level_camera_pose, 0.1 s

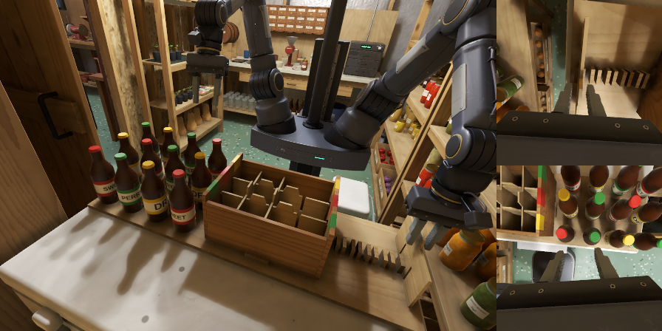R -113 212 684, -6 95 -29, -98 0 19, 49. L 394 390 345, 0 100 0, -93 0 37, 23. Base. Camera 500, 3 53 85, 100 -5 0
R472553421494595471402500519049 L599597336500600500407500537023 B500500500

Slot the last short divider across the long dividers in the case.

L599597336500600500407500537000
